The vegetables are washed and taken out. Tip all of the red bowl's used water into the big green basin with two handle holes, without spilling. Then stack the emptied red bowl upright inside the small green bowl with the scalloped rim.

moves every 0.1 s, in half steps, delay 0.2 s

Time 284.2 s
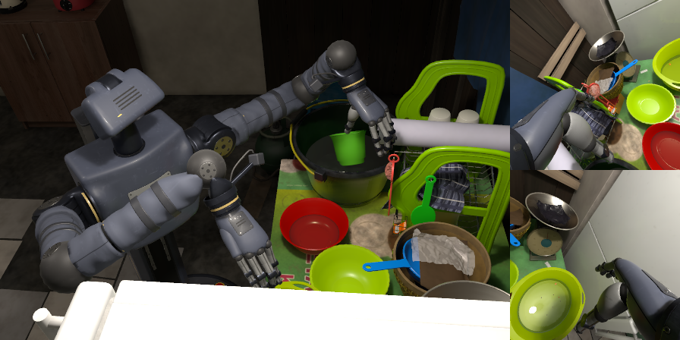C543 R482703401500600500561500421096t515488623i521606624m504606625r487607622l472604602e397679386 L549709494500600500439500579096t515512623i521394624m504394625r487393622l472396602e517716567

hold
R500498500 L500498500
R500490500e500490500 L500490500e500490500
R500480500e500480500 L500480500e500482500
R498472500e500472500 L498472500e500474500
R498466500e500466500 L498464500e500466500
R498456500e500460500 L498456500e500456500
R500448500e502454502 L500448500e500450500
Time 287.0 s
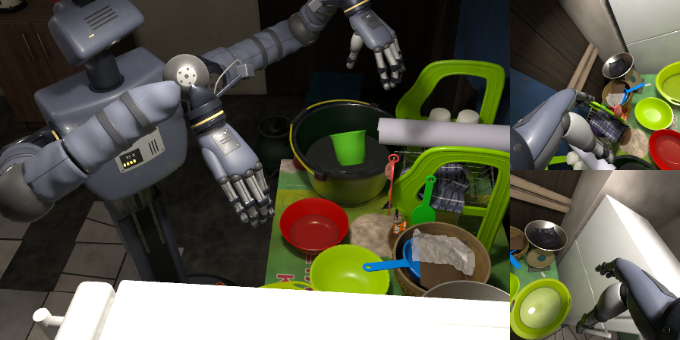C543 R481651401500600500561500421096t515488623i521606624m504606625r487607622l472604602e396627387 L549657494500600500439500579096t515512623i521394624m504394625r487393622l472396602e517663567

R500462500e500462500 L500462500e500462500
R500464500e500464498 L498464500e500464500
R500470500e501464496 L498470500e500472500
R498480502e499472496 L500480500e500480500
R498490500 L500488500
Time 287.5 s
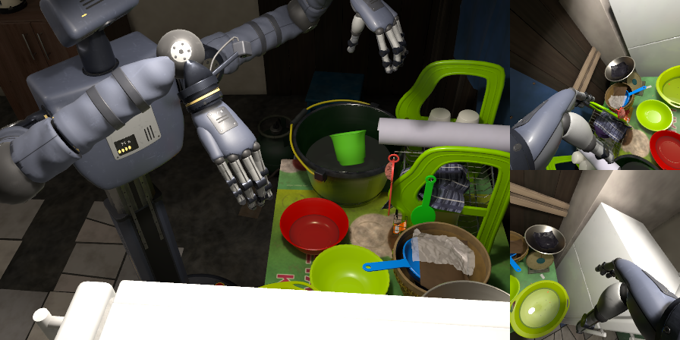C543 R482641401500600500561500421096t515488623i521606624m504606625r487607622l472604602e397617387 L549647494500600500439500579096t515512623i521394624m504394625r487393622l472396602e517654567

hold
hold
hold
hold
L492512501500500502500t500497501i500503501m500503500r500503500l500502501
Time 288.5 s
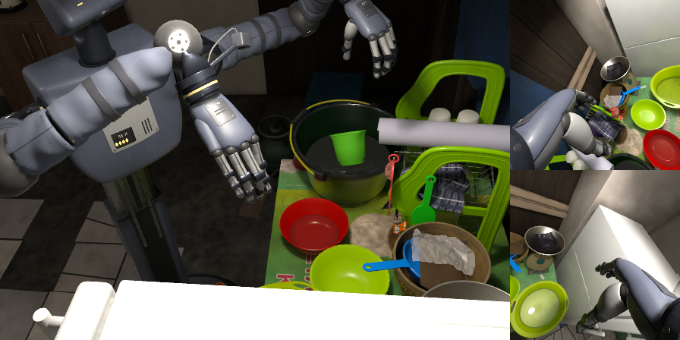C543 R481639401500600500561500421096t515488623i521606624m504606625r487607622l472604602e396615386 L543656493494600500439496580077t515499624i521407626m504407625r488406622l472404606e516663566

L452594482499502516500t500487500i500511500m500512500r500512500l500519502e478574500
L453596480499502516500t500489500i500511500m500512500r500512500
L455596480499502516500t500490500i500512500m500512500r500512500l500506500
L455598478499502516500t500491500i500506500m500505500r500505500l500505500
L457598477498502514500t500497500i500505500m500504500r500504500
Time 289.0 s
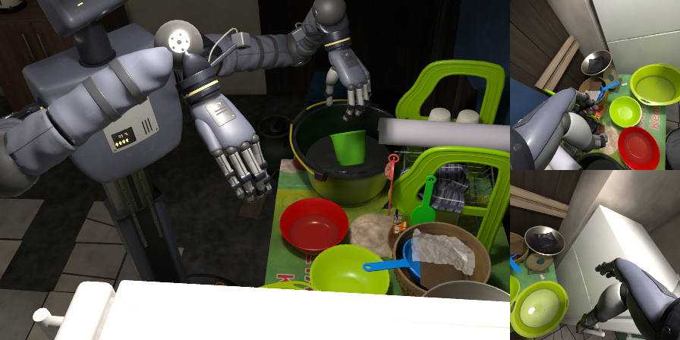C543 R481639401500600500561500421096t515488623i521606624m504606625r487607622l472604602e396615386 L529683488479598499442488581040t515482625i521426626m504426625r488426622l472424609e510685566

L459598477498502512500t500497500
L461598477498500512500t500496499i500505499m500503499
L463598480496498510500t500498500i500501500m500501500
L464600482495498507500
L464602484493496503500
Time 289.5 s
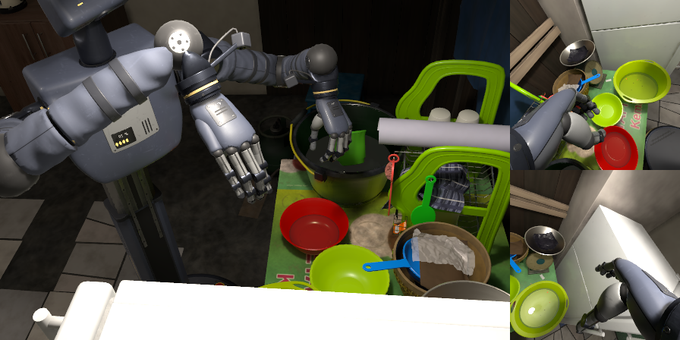C543 R482639400500600500561500421096t515488623i521606624m504606625r487607622l472604602e396615386 L518710481467594498444483581028t515475624i521432625m504431625r488430622l472428609e496702567

L465602488492494499500
L464602494491492492500
L465602504488488486500
L465598515485484477500
L466588525484482473500
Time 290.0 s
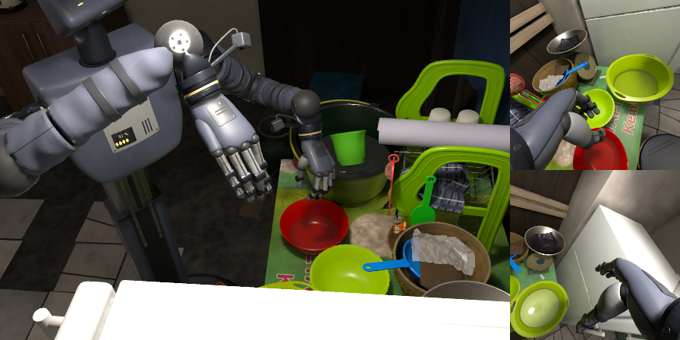C543 R482639400500600500561500421096t515488623i521606624m504606625r487607622l472604602e396615386 L509739478471595488439491578029t515475625i521431626m504431625r488430622l472428609e471714571

L468574533485482469500
L471564538487482467500
L473558538487482467500e378462514
L475552541487482467500e402452514
R502500500 L477548543487484469500
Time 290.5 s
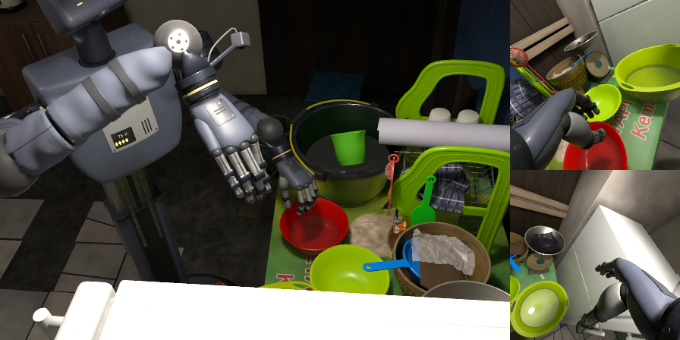C543 R481639401500600500561500421096t515488623i521606624m504606625r487607622l472604602e396615386 L501759486502596472428520566029t515475625i521431626m504431625r488430622l472428609e431711576

L477544543487484469500
L477542543487482467500
L477538543487482467500
L475538542487484467500
L476538545487484467500
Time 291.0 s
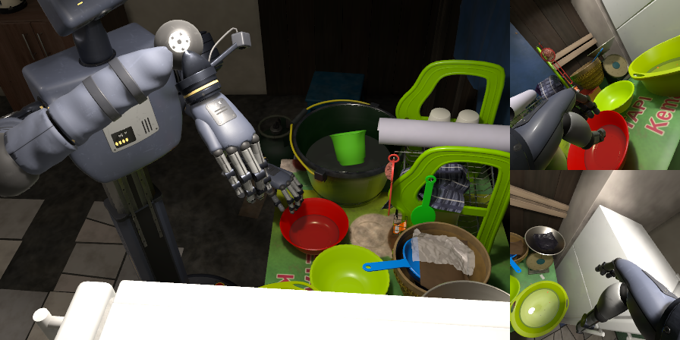C543 R481639401500600500561500421096t515488623i521606624m504606625r487607622l472604602e396615386 L496771498535587464429549550029t515475625i521431626m504431625r488430622l472428609e411702574

L478536545487482469500e487510482
L481534543487484469500e500516486
L481530541488486472500e509522485
L485522530491488478500e512518490
L491514519496492487500e511514496
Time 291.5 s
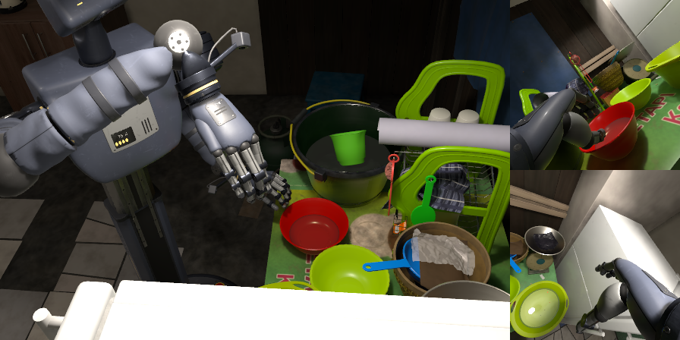C543 R482639401500600500561500421096t515488623i521606624m504606625r487607622l472604602e396615386 L490780510563568463441573533029t515475625i521431626m504431625r488430622l472428609e409705569

L498506510499496494500
hold
hold
hold
L502506498
L505514497
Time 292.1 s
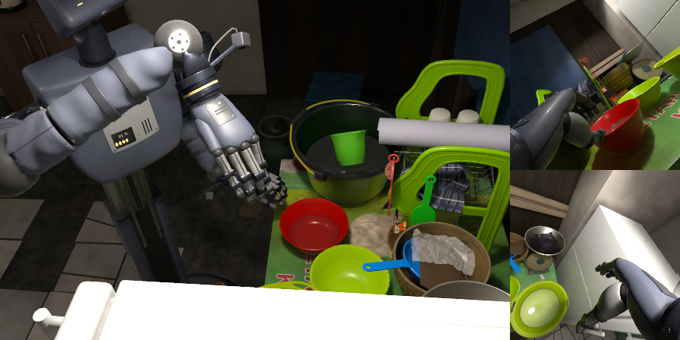C543 R481639401500600500561500421096t515488623i521606624m504606625r487607622l472604602e396615386 L489782513569563464444578530029t515475625i521431626m504431625r488430622l472428609e410707569

L511526492
L516536488
L518544489
L520548487498500502500
L518546487
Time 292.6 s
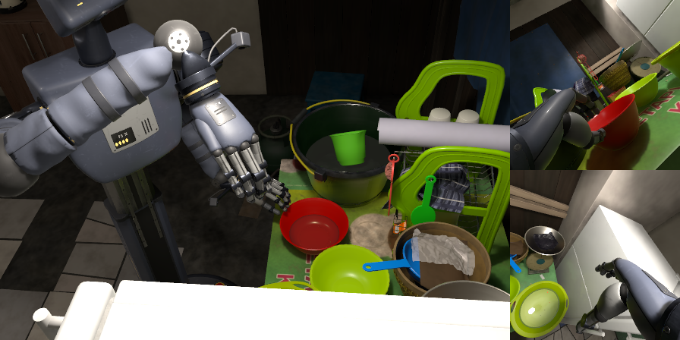C543 R482639401500600500561500421096t515488623i521606624m504606625r487607622l472604602e396615386 L493790511569563464445578530029t515475625i521431626m504431625r488430622l472428609e415713565

L516542488
L513530494
L509518497
L502508498
hold
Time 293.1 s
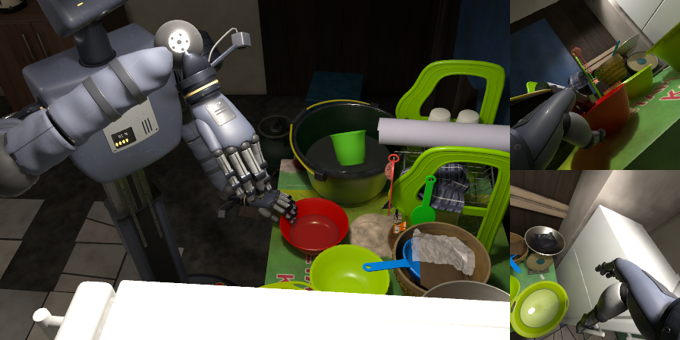C543 R482639401500600500561500421096t515488623i521606624m504606625r487607622l472604602e396615386 L497800508569563463444578529029t515475625i521431626m504431625r488430622l472428609e422721559

hold
hold
Lt500495500i500506500m500505500r500505500l500505500
hold
Lt500495500i500507500m500505500r500505500l501505500
Lt500495500i500507500m500505500r500505500l501500500
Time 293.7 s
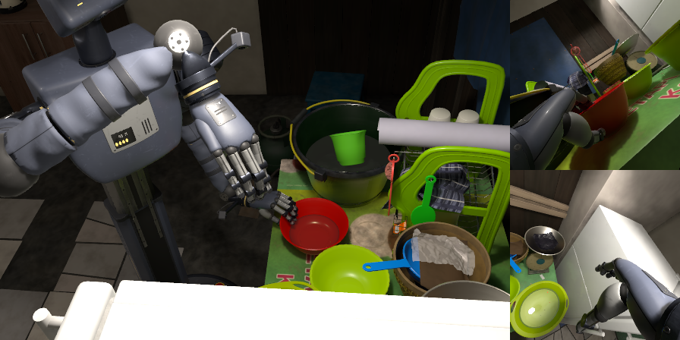C543 R482639401500600500561500421096t515488623i521606624m504606625r487607622l472604602e396615386 L497800508568563463444578529022t515472625i521435626m504434625r488434622l472431609e422721559

Lt500496500i500506500m500505500r500505500
Lt500495500i500507500m500505500r500505500l500499500
Lt500495500i500507500m500505500r500505500
Lt500495500i500507500m500505500r500505500
Lt500499500i500502499m500506500r500506500
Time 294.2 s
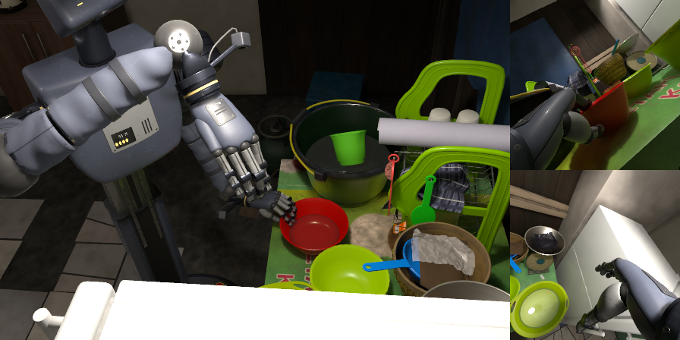C543 R482639401500600500561500421096t515488623i521606624m504606625r487607622l472604602e396615386 L497800508568563463444578529007t515465625i521444627m504442626r488441622l473431609e422721559

Lt500499499i500502498m500506499r500506500
Lt501489497i499508498m500501499r500508500
Lt502476492i499514495m500503498l500501500
Lt504465486i498519492m500505497r501505498
Lt504464483i498519491m500506496r501507497l500502500
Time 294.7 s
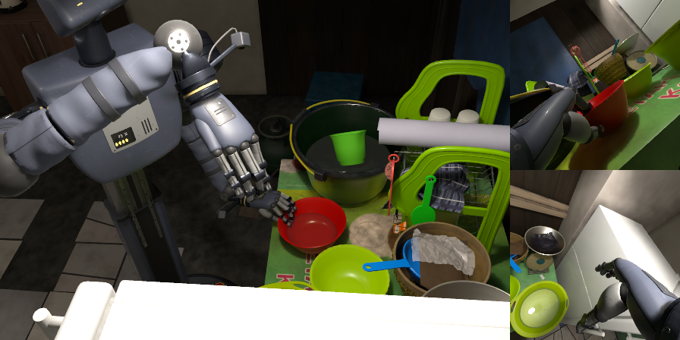C543 R481639401500600500561500421096t515488623i521606624m504606625r487607622l472604602e396615386 L496800509568564464444577529002t515466625i521450625m504448624r487449623l472431609e422721559

Lt504463483m500505498
Lr501506497
Lr501506497l501502500
Li498518491
hold
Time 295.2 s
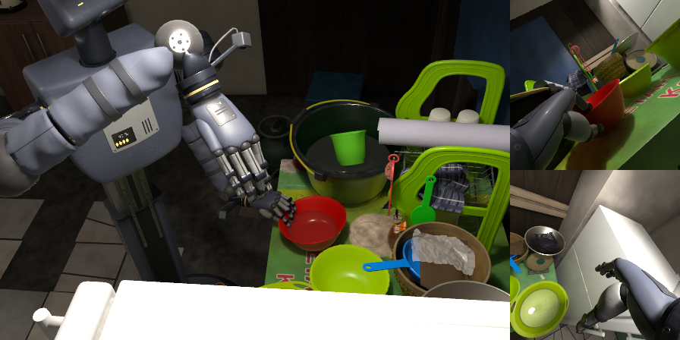C543 R482639401500600500561500421096t515488623i521606624m504606625r487607622l472604602e396615386 L497800508568564464443577529000t515465625i521452625m504452623r487451622l472433609e422721559

hold
hold
L498496500
hold
L498496502
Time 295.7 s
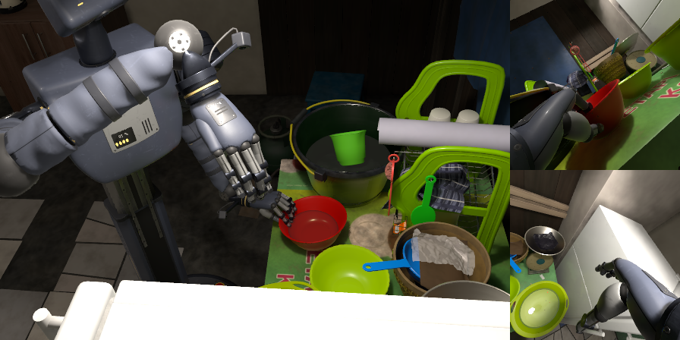C543 R482639401500600500561500421096t515488623i521606624m504606625r487607622l472604602e396615386 L497800508568564463443577529000t515465625i521451625m504452623r487452622l472434609e422721559

hold
hold
L498490500501500496500
L494484501501500494500
L489474502499500492500
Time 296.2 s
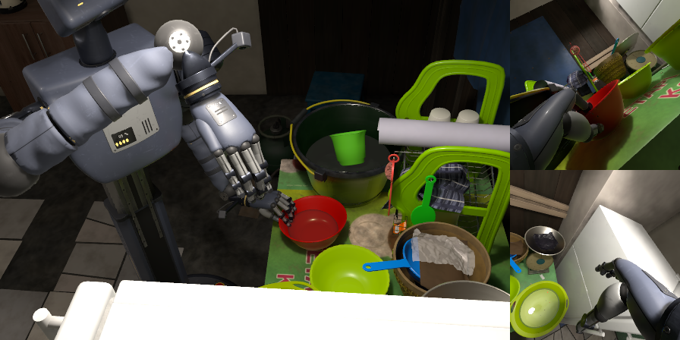C543 R482639401500600500561500421096t515488623i521606624m504606625r487607622l472604602e396615386 L497800509568564464443577530000t516465625i521451625m504452623r487452622l472434609e422720560

L486466502499500492500
L484452497499500492500e482476521
L484448489499500492500e488474526
L487454482e494480523
L492464476e501488516
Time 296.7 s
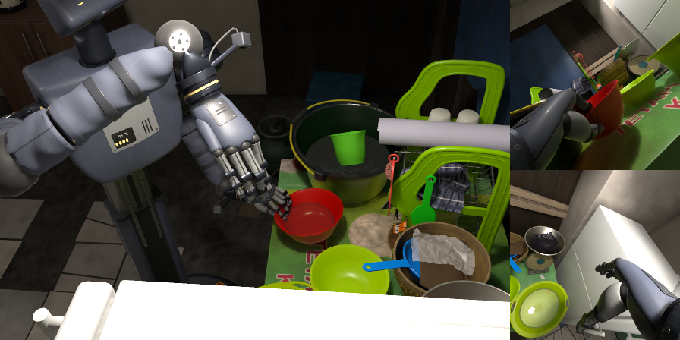C543 R482639401500600500561500421096t515488623i521606624m504606625r487607622l472604602e396615386 L493790508571561464447579530000t516465625i521451625m504452623r487452622l472434609e417715564

L495474481e504494511
L496484487e507498507
hold
hold
L498498502499500496500
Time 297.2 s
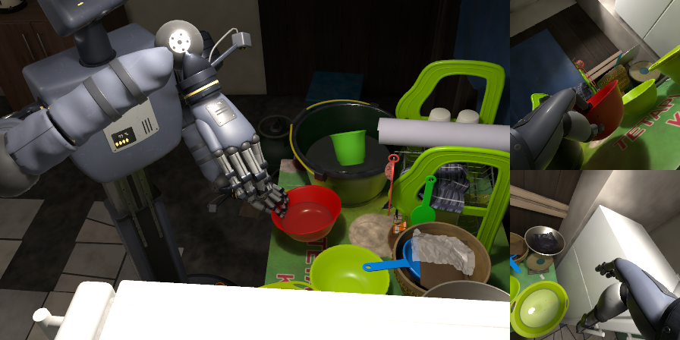C543 R482639400500600500561500421096t515488623i521606624m504606625r487607622l472604602e396615386 L492784503571561464447580530000t516465625i521451625m504452623r487452622l472434609e417712567

hold
hold
hold
hold
L500498500
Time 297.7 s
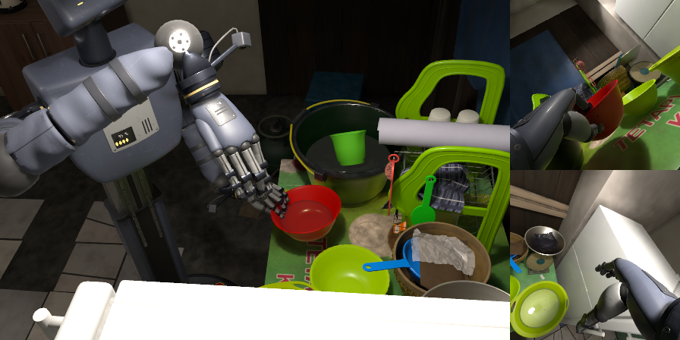C543 R482639401500600500561500421096t515488623i521606624m504606625r487607622l472604602e396615386 L492784504571560464448580530000t516465625i521451625m504452623r487452622l472434609e417712567

L500498498
hold
hold
hold
L500494498501502496500
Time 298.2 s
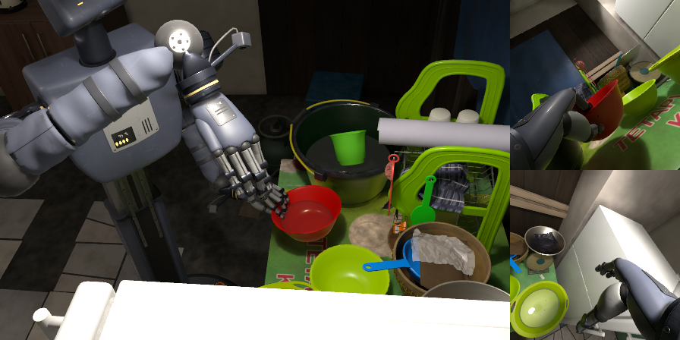C543 R482639401500600500561500421096t515488623i521606624m504606625r487607622l472604602e396615386 L492784503571560464448580530000t516465625i521451625m504452623r487452622l472434609e418713567

L501490494500506498500e516496515
L504482488502510500500e528490529
L509476483504514501500e535486534
L514466476504518501500e537482536
L515460468506522503500e535480536
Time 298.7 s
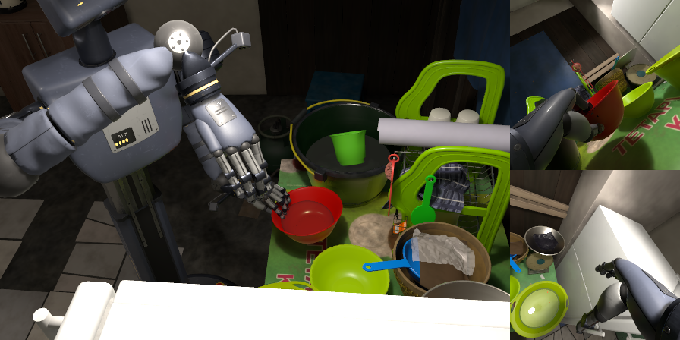C543 R482639401500600500561500421096t515488623i521606624m504606625r487607622l472604602e396615386 L493781501568562461449578535000t516465625i521451625m504452623r487452622l472434609e423711572

L516456464507526505500e537478534
L516452464507526505500e543478533
L518452464506526503500e550478530
L518454462506528503500
L518456462506528503500
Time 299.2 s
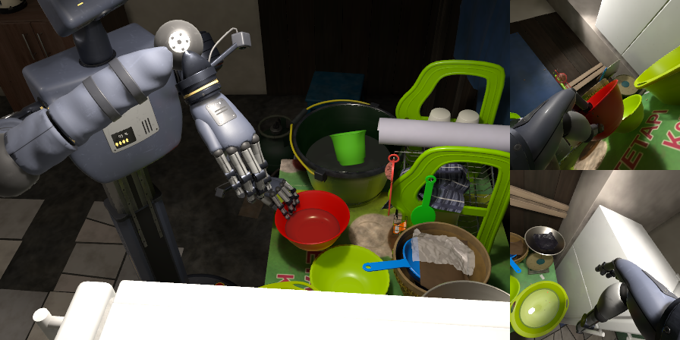C543 R482639401500600500561500421096t515488623i521606624m504606625r487607622l472604602e396615386 L498771491553569451454572552000t516465625i521451625m504452623r487452622l472434609e433705582

L516458462506528503500
L510464463504528503500
L504472462502528500500
L498482461502528500500
L496486461502528500500
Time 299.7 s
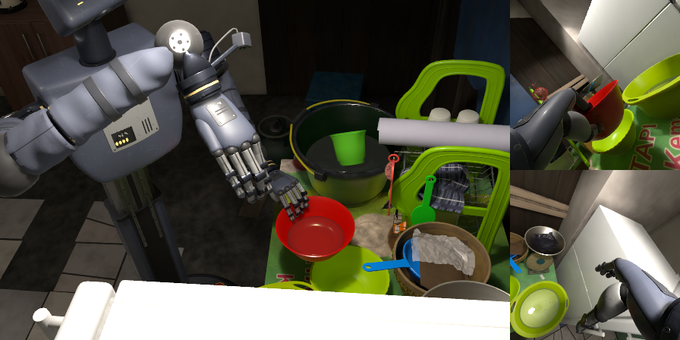C543 R482639401500600500561500421096t515488623i521606624m504606625r487607622l472604602e396615386 L501761480535575444468566567000t516465625i521451625m504452623r487452622l472434609e452701587

L496490463500528498500
L494490463500530498500
L492490460500530498500
L492490460500528498500
L492490460502528500500
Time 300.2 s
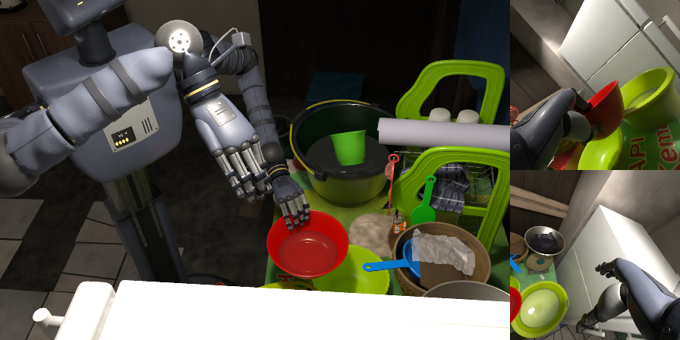C543 R482639401500600500561500421096t515488623i521606624m504606625r487607622l472604602e396615386 L499759468518577439487564576000t516465625i521451625m504452623r487452622l472434609e476697583

L491490456506528501500
L492488452508528499500
L490484450508526499500
L490482450508524499500
L489482454510522500500
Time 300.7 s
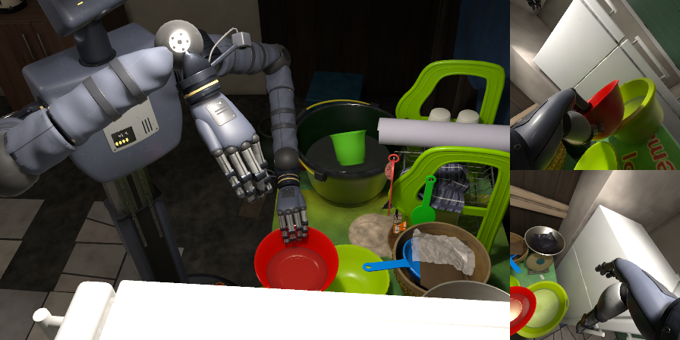C543 R482639401500600500561500421096t515488623i521606624m504606625r487607622l472604602e396615386 L496758456502582442508557582000t516465625i521451625m504452623r487452622l472434609e499692571

L490484462508518499500
L493488468506514501500
L495490479502510500500
L498492488500506500500
hold
